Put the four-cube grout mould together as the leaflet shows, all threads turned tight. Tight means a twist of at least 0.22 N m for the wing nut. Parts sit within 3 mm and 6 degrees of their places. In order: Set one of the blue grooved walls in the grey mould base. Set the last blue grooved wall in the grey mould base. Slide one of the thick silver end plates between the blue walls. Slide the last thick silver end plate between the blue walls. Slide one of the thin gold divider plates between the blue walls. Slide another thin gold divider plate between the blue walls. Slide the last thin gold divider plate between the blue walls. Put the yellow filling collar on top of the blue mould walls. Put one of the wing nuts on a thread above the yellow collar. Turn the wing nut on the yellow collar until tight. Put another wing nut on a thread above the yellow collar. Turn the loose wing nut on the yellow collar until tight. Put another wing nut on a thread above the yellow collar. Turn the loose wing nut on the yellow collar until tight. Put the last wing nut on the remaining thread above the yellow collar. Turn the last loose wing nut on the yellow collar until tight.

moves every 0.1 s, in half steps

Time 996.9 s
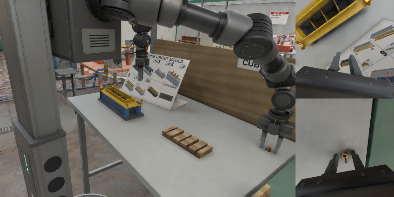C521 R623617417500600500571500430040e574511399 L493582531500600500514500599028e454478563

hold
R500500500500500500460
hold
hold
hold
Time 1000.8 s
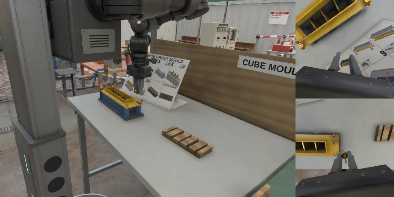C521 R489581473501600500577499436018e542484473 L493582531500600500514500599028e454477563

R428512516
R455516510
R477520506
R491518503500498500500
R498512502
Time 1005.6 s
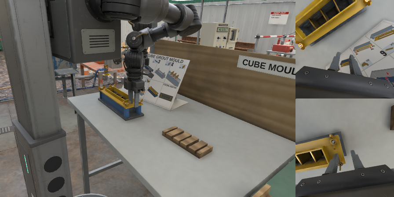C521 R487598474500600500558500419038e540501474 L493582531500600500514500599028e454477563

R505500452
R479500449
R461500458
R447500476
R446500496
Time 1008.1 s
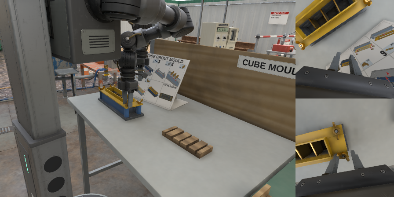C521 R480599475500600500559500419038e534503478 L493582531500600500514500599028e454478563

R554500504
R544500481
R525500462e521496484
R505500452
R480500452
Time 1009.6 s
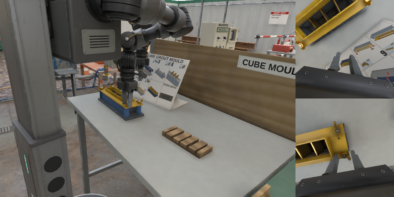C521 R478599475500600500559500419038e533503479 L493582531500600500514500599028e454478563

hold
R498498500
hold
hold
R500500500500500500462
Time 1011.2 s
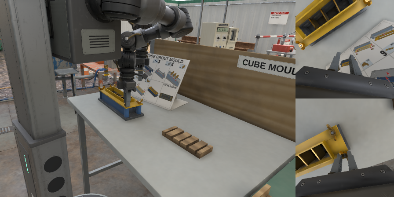C521 R478599475500600500538500407018e533504479 L493582531500600500514500599028e454478563

R500500500500540500500
R500500500500540500500e498496502
R500500500500540500500
R500500502500540500500
R500500502500534500500
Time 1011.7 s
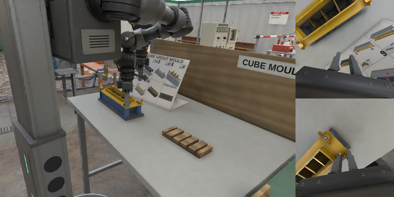C521 R478599475500600500507500400018e533504479 L493582531500600500514500599028e454478563

hold
hold
hold
R500500502500504500510
hold
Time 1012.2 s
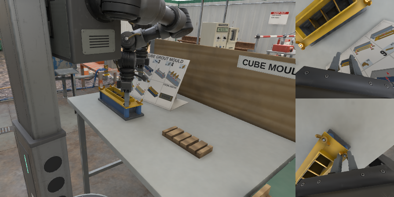C521 R478599475500600500500500400022e533504479 L493582531500600500514500599028e454478563

R500498500
hold
hold
R500496500
R500488500
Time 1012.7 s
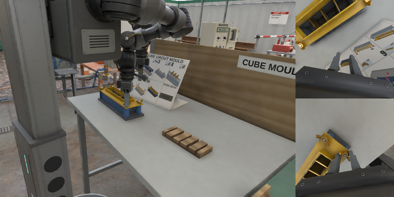C521 R478598475500600500498500400028e533504479 L493582531500600500514500599028e454478563

R500458500
R500426500500500500532
R500404500
R500404500e493390507
R500428498e489406504
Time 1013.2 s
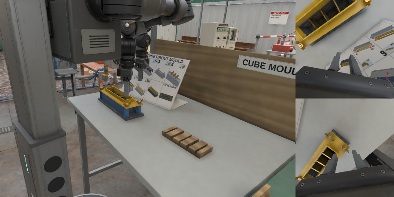C521 R478582475500600500498500400053e533488480 L493582531500600500514500599028e454478563

R500458500e485430503
R498486498
R500494500
hold
hold
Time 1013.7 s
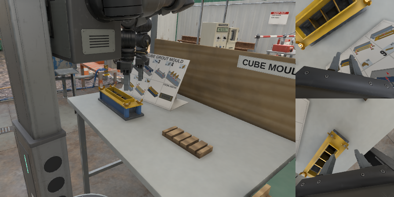C521 R478577475500600500498500400060e532479481 L493582531500600500514500599028e454477563

hold
hold
hold
hold
hold
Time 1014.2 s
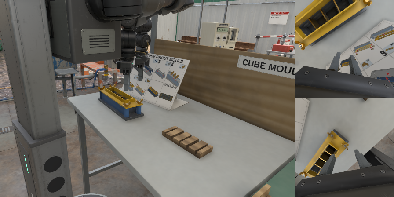C521 R478577475500600500498500400060e532479481 L493582531500600500514500599028e454478563

hold
hold
hold
hold
hold
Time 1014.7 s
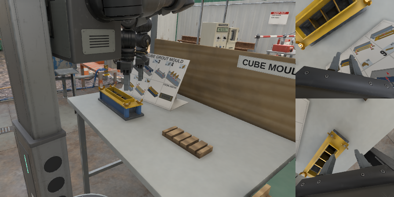C521 R478577475500600500498500400060e532479481 L493582531500600500514500599028e454478563

done
